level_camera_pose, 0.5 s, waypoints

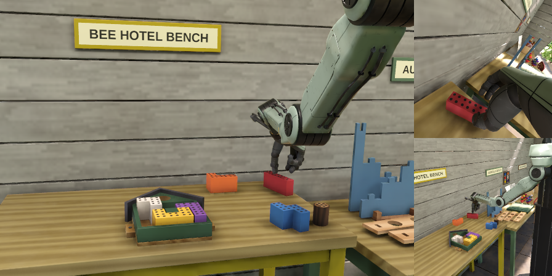R 283 370 1460, -11 97 21, 88 0 48, 47, tips 19 23 149, 30 89 150, 8 89 149, -13 48 80. Base. Camera 460, 0 18 98, 100 -2 0
R571592615489597521588500548047t500500500i500500500m500500500r500500500 B500500500

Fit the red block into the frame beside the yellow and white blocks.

R570599615489597521587500549034t500508500i500493501m500492501r500499500
